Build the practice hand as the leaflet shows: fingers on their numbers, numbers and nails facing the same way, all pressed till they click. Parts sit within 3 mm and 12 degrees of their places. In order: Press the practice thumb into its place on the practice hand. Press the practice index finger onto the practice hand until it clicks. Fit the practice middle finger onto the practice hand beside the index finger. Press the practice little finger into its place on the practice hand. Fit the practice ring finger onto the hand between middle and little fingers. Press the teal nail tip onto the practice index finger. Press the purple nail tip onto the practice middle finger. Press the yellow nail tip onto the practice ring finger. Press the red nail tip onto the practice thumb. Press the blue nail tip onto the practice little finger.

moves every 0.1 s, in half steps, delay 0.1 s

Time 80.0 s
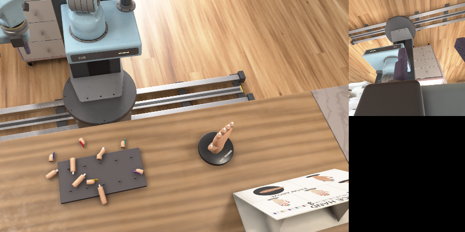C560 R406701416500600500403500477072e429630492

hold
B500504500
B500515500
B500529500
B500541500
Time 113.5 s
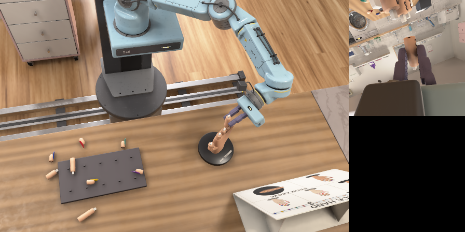C560 R564727380422540452548490413016e563703475

R512512503507498507500
hold
hold
hold
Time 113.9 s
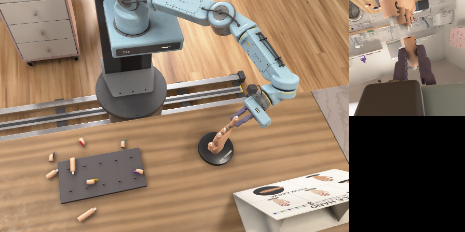C560 R568730381421538452552500414016e563707473

hold
R491500494
R481500487500502500500
R466502477499504498500
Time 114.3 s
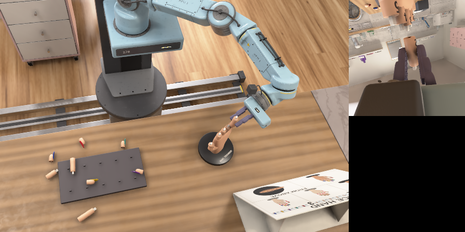C560 R568729381421538452552500414016e563707473

R459504473499506498500
R462506475500506500500
R473510483500504500500
R486514491
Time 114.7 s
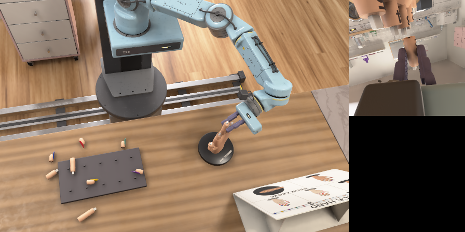C560 R560730376419538455548500412016e560707469

R493516497
R499514498
R500508500
R500506500
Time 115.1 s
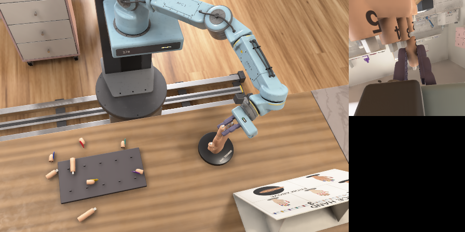C560 R558733374419538456548499412016e560708469

hold
hold
R500502500
R500508500
R500514500
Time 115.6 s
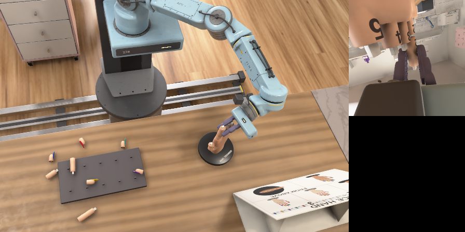C560 R558734374419538456548499412016e560708469

R500516500
R500518500
R500520500
hold
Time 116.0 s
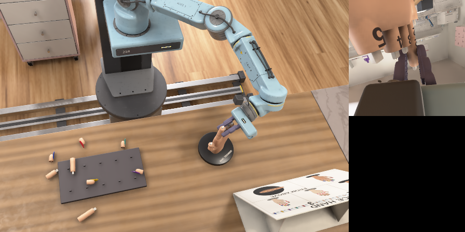C560 R558735374419537455548499412016e561709469

hold
R502506499
R503510500
R501510502
hold
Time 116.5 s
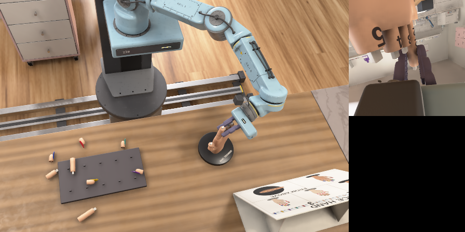C560 R558735374419538456548500412016e560709468

hold
R500500500500500500500
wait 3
R500500500500500500510
R500500500500500500509
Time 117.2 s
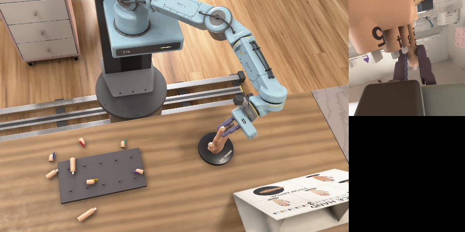C560 R558735374419538456548500412016e560709469

hold
hold
hold
R501502502
R499504506
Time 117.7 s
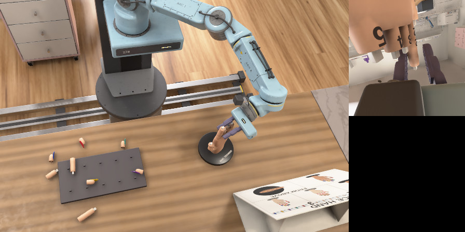C560 R558735374419538456548500412025e560709469

R503498508500502497500
R509488509
R512466503502498499500
R516444501503496498500
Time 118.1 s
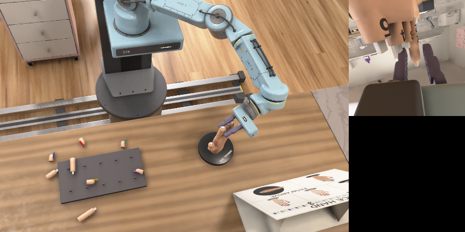C560 R559733376419539456547500412025e561708469

R504424492504496495500
R488416479505496494500
R462430464505494494500
R438460451507494493500
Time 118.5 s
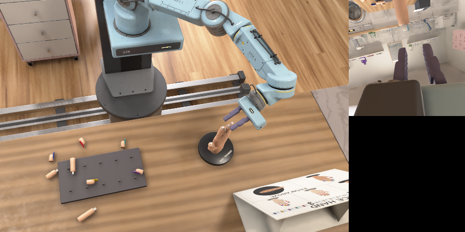C560 R558716373422543455551501414025e556701466

R419496445507494493500
R409526442505492494500
R409548445504492492500
R408558448506492491500e477488482
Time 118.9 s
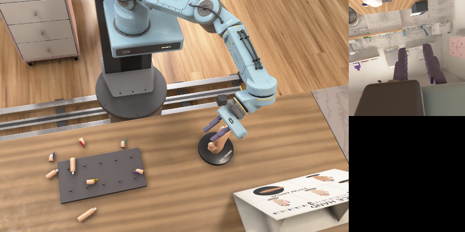C560 R540717361427549453555502416025e549693462

R409566452506492491500e475496476
R412568453504492492500
R412570453505492494500
R413572454505492494500
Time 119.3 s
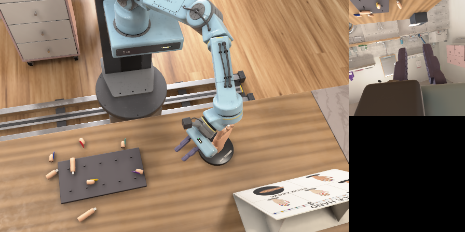C560 R520731350433556452559502419025e543691456

R411574455504490492500
R410574457504490492500
R410572457504492492500
R410572457504492492500
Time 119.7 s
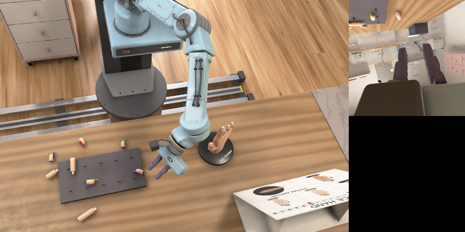C560 R501747340439561450564502423025e533694447

R407568456504490492500
R405566457504490492500
R402562457504492492500
R404558458503492493500
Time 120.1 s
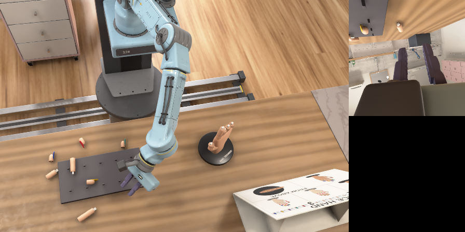C560 R480762331445566448569501428025e517700436

R412550463503492493500
R423542469503492493500
R448530476
R469522485
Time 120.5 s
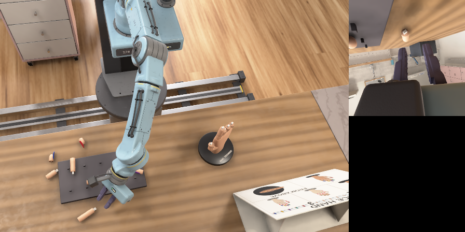C560 R462772324451569447573499431025e499708428

R488510494500498500500
hold
hold
hold
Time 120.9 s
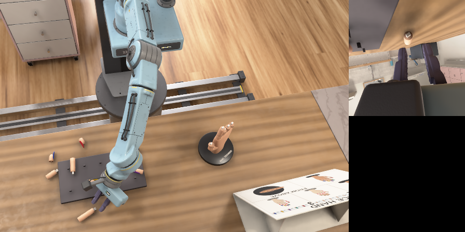C560 R459774322452570447573499432025e495712426

R493502497
R485506496
R477514492502500499500
R476520488
R481526487
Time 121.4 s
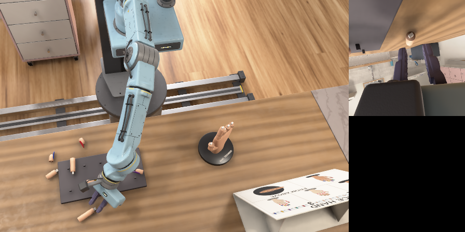C560 R456775321452570447573499432025e492714425

R491524487
R496518491
R498512494
hold
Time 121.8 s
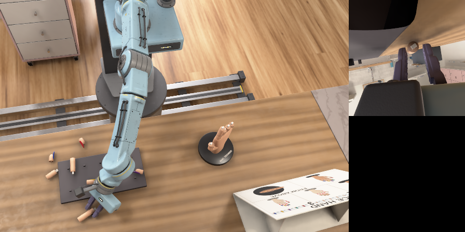C560 R454780319452570447573499432025e487722424

R499500498
hold
hold
hold
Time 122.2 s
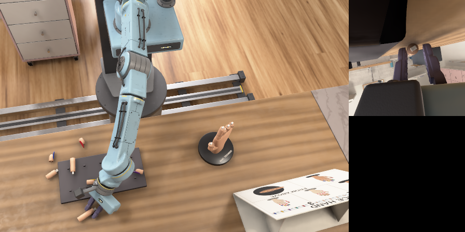C560 R453780318452570447573499432025e486723424

hold
R500500500500500500475
hold
hold
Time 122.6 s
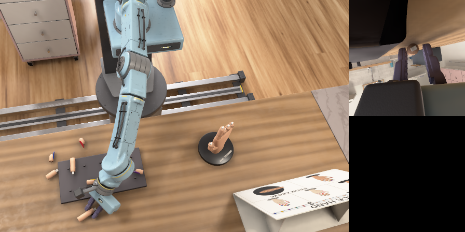C560 R453780318452570447573499432023e486723424

hold
hold
R500496500
R503492500499500498500
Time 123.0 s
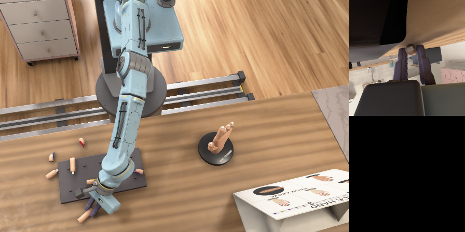C560 R453780318452570447573499432015e486723424

R506484501497504490500
R511476502494508477500
R516472506489516464500
R524472510488522452500e493444507
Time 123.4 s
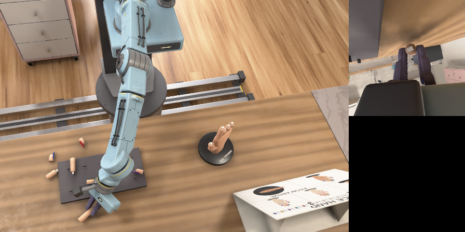C560 R455777318456573447571491430015e486718424

R531474509488528442500
R537478510490530438500
R538480512492530437500
R539480514495532435500
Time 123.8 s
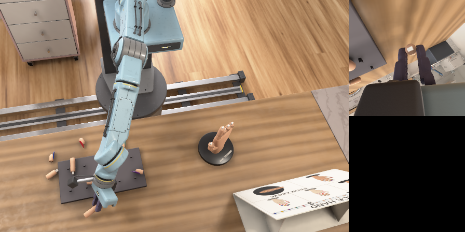C560 R461772320477581446545460420015e483707426

R541482512499534437500
R541486512503534436500
R542486514506534437500
R542486514509532437500
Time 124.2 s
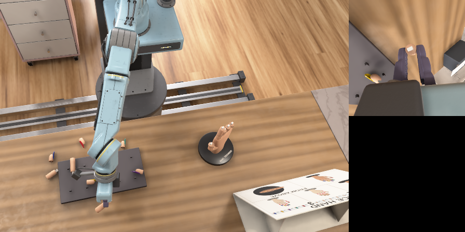C560 R470768323504585447500447415015e476699428

R545490515512532437500
R542494514513534436500
R540500515516530440500
R538506515520528442500
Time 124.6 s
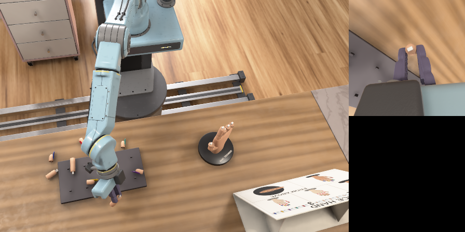C560 R479765326531580449456464418015e469696429

R531512512518524450500e482514496
R523518508515518462500
R515520504511510477500
R506518501506504488500
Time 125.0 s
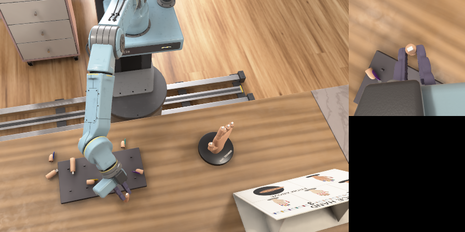C560 R486768329550571451434495425015e465699429

R503510500
hold
hold
hold
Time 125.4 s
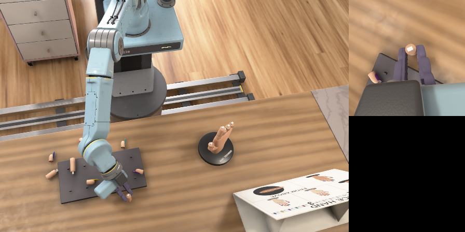C560 R487770329553570452432501426015e464701428

R498502501
R500504500500500503500
R500508500
R502510499
R500510500
